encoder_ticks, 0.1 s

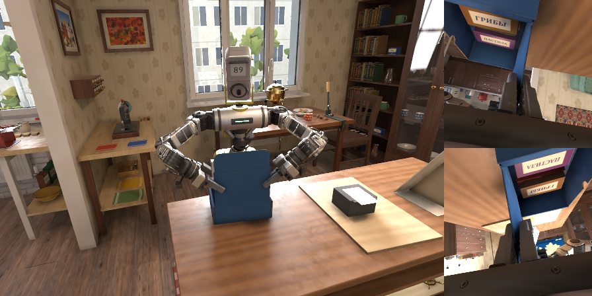R joints 76 37 -60 57 117 -88 -71, 565 -172 160, -3 76 -65, -100 -3 1, 7. L joints 75 21 -59 65 105 -75 -52, 563 3 160, 0 -76 -65, 100 1 -1, 6. Torso joints 336. Base. Camera 1389 -246 636, -93 10 -36, 12 99 -4
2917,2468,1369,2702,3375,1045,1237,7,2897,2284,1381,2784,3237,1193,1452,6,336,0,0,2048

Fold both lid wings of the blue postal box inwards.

2915,2472,1371,2705,3375,1051,1239,21,2895,2288,1382,2787,3237,1196,1457,21,336,0,0,2048
